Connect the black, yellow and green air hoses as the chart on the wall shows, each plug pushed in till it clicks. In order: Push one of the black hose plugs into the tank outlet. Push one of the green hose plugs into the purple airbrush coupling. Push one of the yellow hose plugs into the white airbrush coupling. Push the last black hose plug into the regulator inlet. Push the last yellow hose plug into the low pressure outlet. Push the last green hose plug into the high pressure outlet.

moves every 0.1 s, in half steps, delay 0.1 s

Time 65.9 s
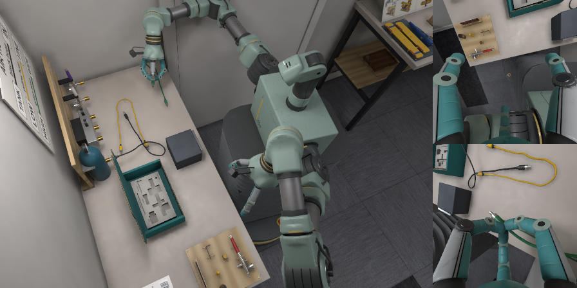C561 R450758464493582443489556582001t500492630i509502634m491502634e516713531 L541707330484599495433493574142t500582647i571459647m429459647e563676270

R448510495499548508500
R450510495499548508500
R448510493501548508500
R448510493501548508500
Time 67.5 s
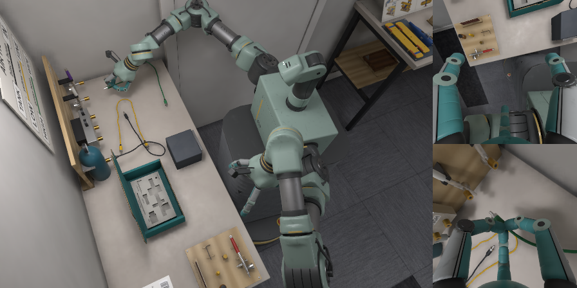C561 R405769464438578491562557554001t500492630i509502634m491502634e495711514 L541707330484599495434493574142t500582647i571459647m429459647e563676270

R418500555
R441498544
R462498525
R481500509
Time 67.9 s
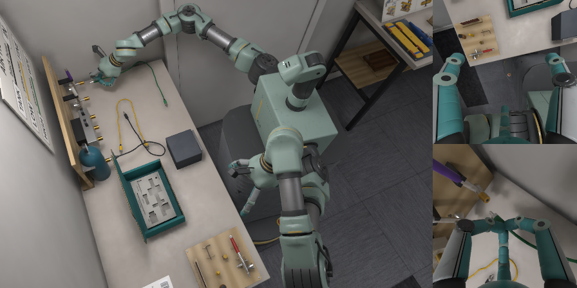C561 R390770472437577495565557551001t500492630i509502634m491502635e489713507 L541707330484599495434493574142t500582647i571459647m429459647e563676270

hold
hold
hold
hold
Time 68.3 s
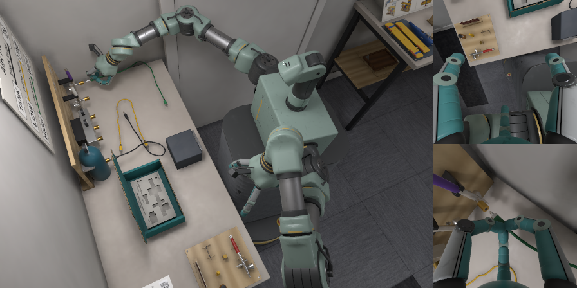C561 R387770473436577495565557551001t500492630i509502634m491502635e488713506 L541707330484599495434493574142t500582647i571459647m429459647e564676270

R498496498502502500500e493494489
R495494493e486494482
R493494491e485492480
R493496493e490498484
R493496495
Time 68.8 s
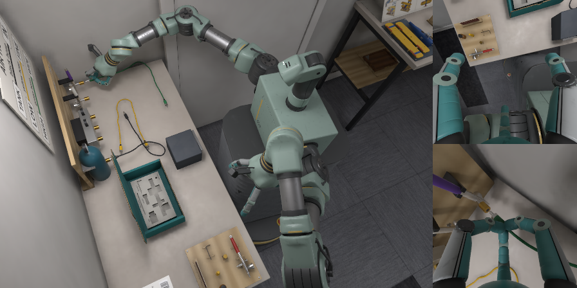C561 R386770473436577496565556551001t500492630i509502634m491502635e487712504 L541707330484599495434493574142t500582647i571459647m429459647e564676270

R493496495
R493496493
R491496491
R488494488m519492485
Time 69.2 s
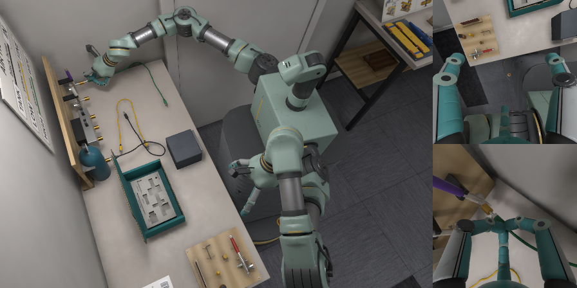C561 R384770471437577496565556551001t500493630i509502634m491502634e485712502 L541707330484599495434493574142t500582647i571459647m429459647e563676270

R484492484
hold
hold
hold
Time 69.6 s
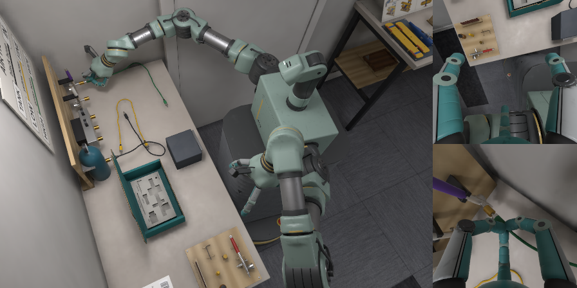C561 R383770471437577497566556550001t500493630i509503634m491503635e484712500 L541707330484598495434493574142t500582647i571459647m429459647e563676270

hold
hold
R489494488
R486494486
R480494483
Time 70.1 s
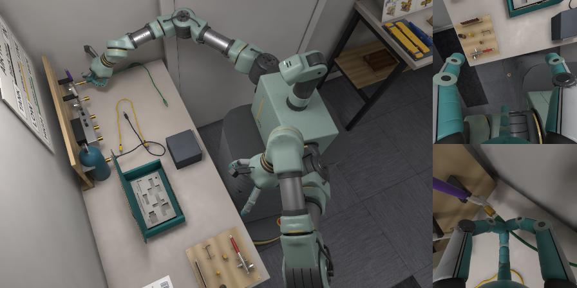C561 R383770470437578497566556550001t500494630i509504635m491503635e484712500 L541707330484599495434493574142t500582647i571459647m429459647e563676270

R476492481
R476494481i481490484m519490484
R478492481i481490485
R478494481
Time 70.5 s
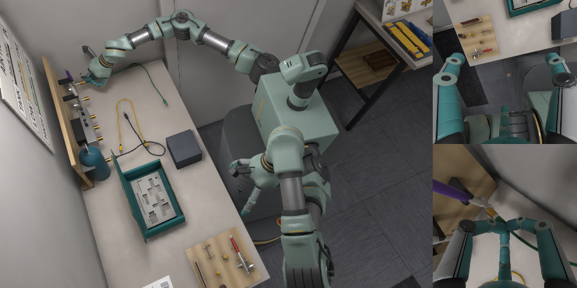C561 R381770470437578497566555550001t500495630i509505634m491505635e482713498 L541707330484598495434493574142t500582647i571459647m429459647e563676270

R482494481
R488496488
R495498493i481488485
R502498500
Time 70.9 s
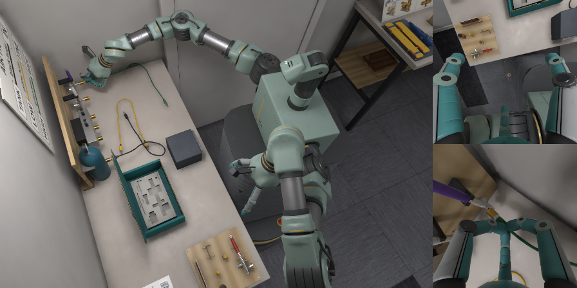C561 R381770470437578497567555550001t500496629i509506634m491506634e482713497 L541707330484598495434493574142t500582647i571459647m429459647e563676270

R508498503
R510498503
R510496503
hold
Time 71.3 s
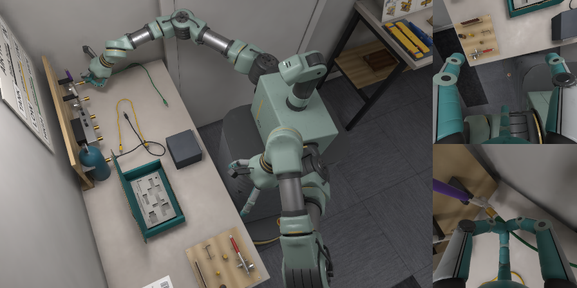C561 R381770470437577497566556551001t500494630i509504634m491504634e483713499 L541707330484599495433493574142t500582647i571459647m429459647e564676270

hold
Rt500504498i485494489m515494489
Rt500505497i484494488m516493488
Rt500506496i483493486m517493486
Rt500508495i482492485m519492485
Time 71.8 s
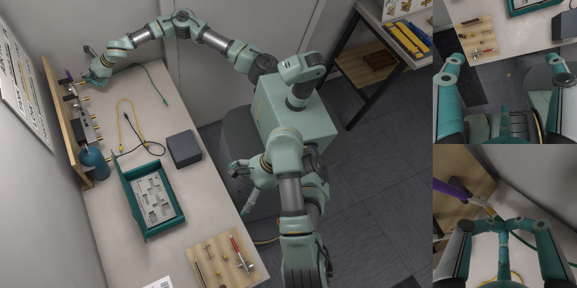C561 R382770470436577496565556551001t500493631i509502635m492502635e484713500 L541707330484599495433493574142t500582647i571459647m429459647e564676270

Rt500506495i484494486m516493486
Rt500499499i493499492m507499492
Rt500491501i504505496m496505496
Rt500488503i508508498m492508498
Rt500490502i509508499m491509499
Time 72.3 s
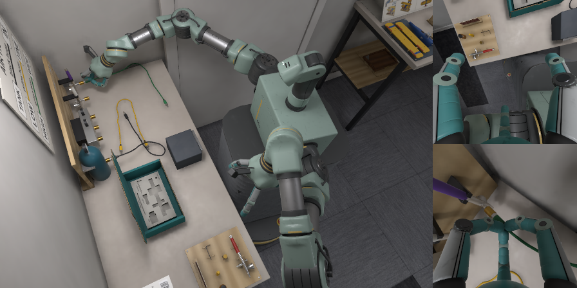C561 R382770471436577496565556551006t500488631i510504631m490504632e484713500 L541707330484599495434493574142t500582647i571459647m429459647e564676270

Ri506505501m493505501
Rm497502501
Ri500500501
R504492499m500499500
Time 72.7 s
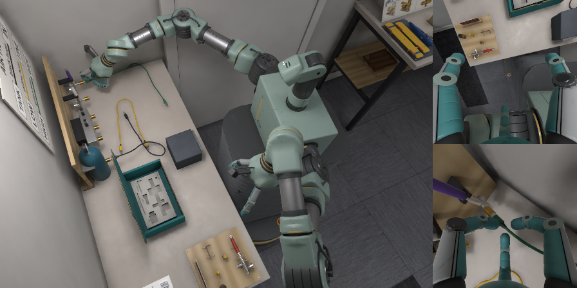C561 R382770471436577496565556551024t500480632i517510632m483510633e484713501 L541707330484599495434493574142t500582647i571459647m429459647e563676270

R512482500
R522464499
R535446497
R547440478498494500500
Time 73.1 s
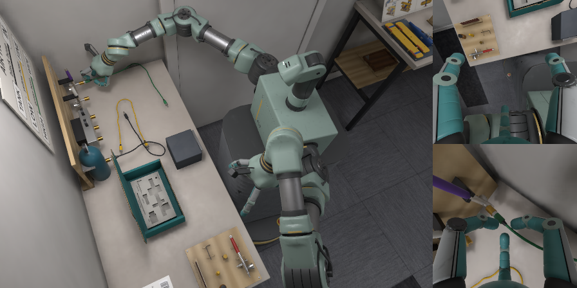C561 R384767471436577496565556551023t500480632i517510633m483510633e485711502 L541707330484599495434493574142t500582647i571459647m429459647e564676270

R557446453496482497500
R558464429494470497500
R554480419495462495500
R548492420493456495500
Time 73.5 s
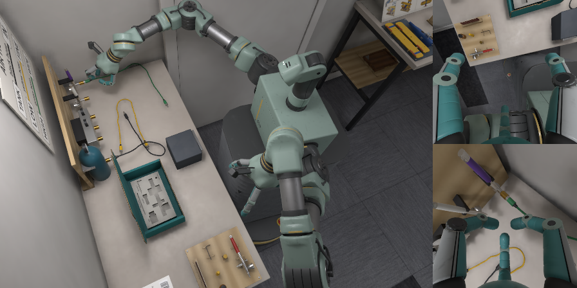C561 R393759462438577488560557556023t500480632i517510633m483510633e489707507 L541707330484599495434493574142t500582647i571459647m429459647e564676270

R543496423493454493500
R540498429493452493500
R538496433493452493500
R537496435493452493500
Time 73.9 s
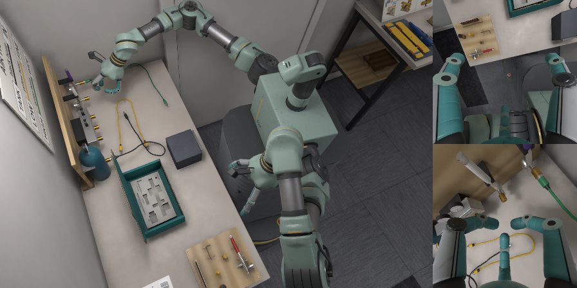C561 R401759449447579469545557569023t500480632i517510633m483510633e490708508 L541707330484599495434493574142t500582647i571459647m429459647e563676270

R535496436493454493500
R537500437493454493500
R535502436495454493500
R535504436495452491500
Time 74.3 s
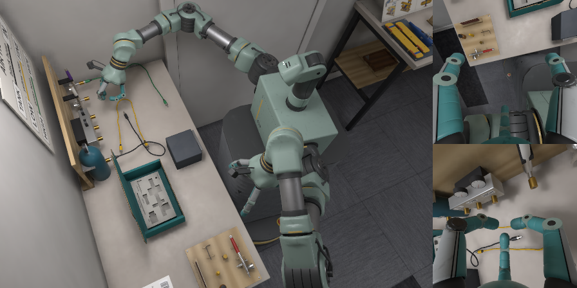C561 R406759439459579455530558576023t500480632i517510633m483510633e488709506 L541707330484599495434493574142t500582647i571459647m429459647e563676270

R535508434497452492500
R538514433497452492500e470506455
R540522431497454492500
R538534429497454492500
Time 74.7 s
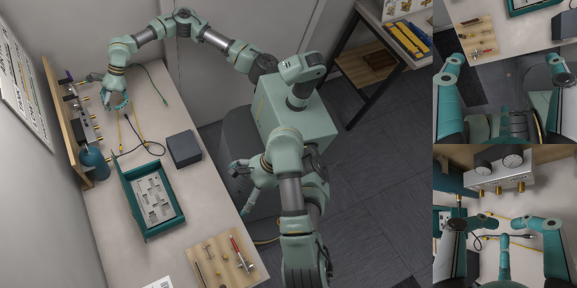C561 R413761426480580444508559581023t500480632i517510633m483510633e484711501 L541707330484599495434493574142t500582647i571459647m429459647e563676270

R537550426499456490500
R530564427499464492500
R522570432
R514562445
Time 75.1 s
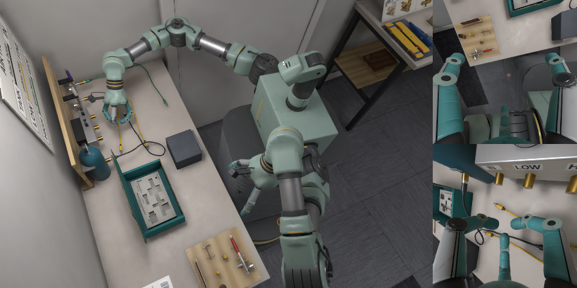C561 R419770414498580440492559580023t500480632i517510633m483510633e479715491 L541707330484599495434493574142t500582647i571459647m429459647e564676270

R507546461
R505528478
hold
R503504496
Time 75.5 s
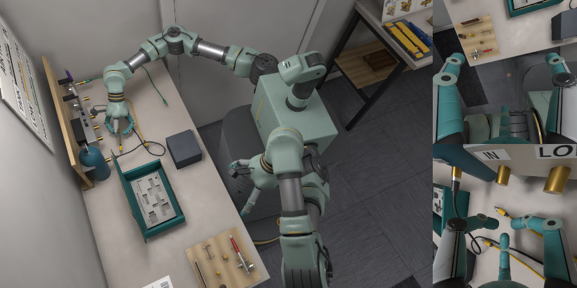C561 R421778407500580440491560580023t500480632i517510633m483510633e476720486 L541707330484599495434493574142t500582647i571459647m429459647e564676270

hold
hold
hold
R501500492
R501506480
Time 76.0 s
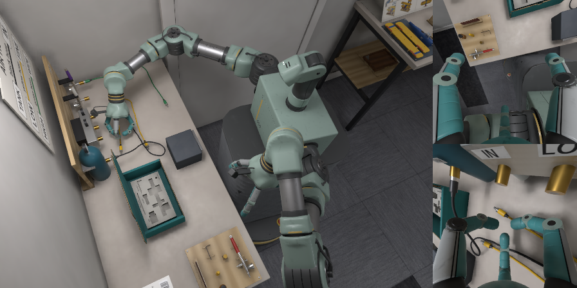C561 R421779407500580440491560580023t500480632i517510633m483510633e476721485 L541707330484599495434493574142t500582647i571459647m429459647e564676270

R501518466
R502530460
R503538466
R502540482
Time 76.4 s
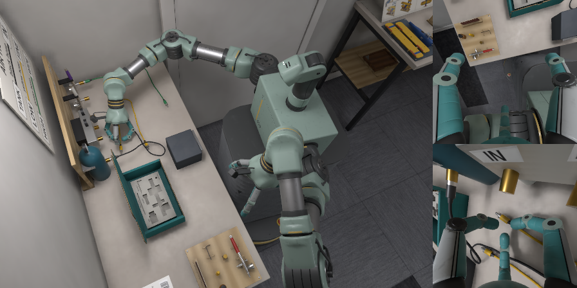C561 R420782401500580440491560580023t500480632i517510633m483510633e475722482 L541707330484599495433493574142t500582647i571459647m429459647e564676270

R501530494
R502520500
hold
hold
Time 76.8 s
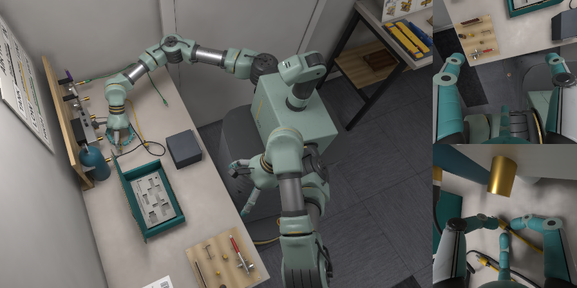C561 R420788400500580440491560580023t500480632i517510633m483509632e474726479 L541707330484599495434493574142t500582647i571459647m429459647e563676270

Rm500502501
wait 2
Rt500505500i496497500m504500501
Rm504499501
Ri495497500
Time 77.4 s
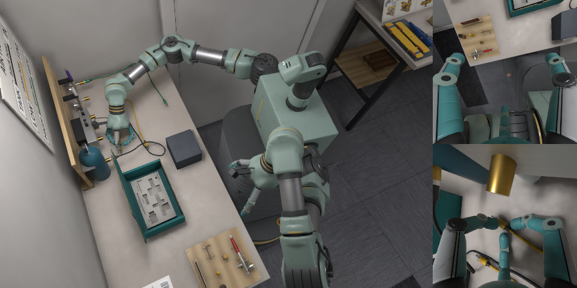C561 R420788400500580440491559580021t500481632i516509633m483508632e474726479 L541707330484599495434493574142t500582647i571459647m429459647e563676270

Rt500504500i495497499m505499500
Rt500504500i495498499m505499500
Rt500504500i495498500m505499500
Rt500504500i496498500m505499500
